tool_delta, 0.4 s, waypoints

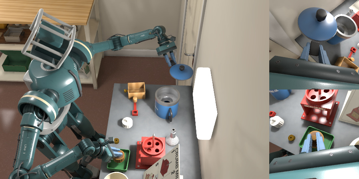R -101 1292 843, 62 71 32, 46 0 -89, 14. L 204 1196 1398, 36 70 -62, -86 0 -51, 25. Base. Camera 1373, -1 71 70, 100 2 0

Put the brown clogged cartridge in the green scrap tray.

R483499518500500500486 L501500499500501500475
